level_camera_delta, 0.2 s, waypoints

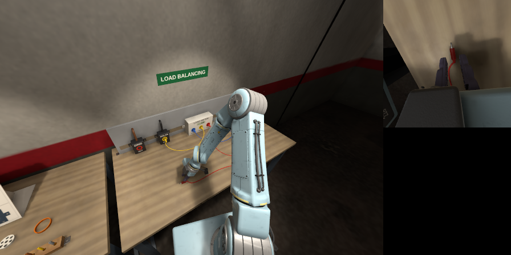R -36 682 373, -43 89 -17, -36 1 93, 22. Base. Camera 745, 0 64 77, 100 0 0

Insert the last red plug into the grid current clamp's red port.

R499510500500499499500 B500500500
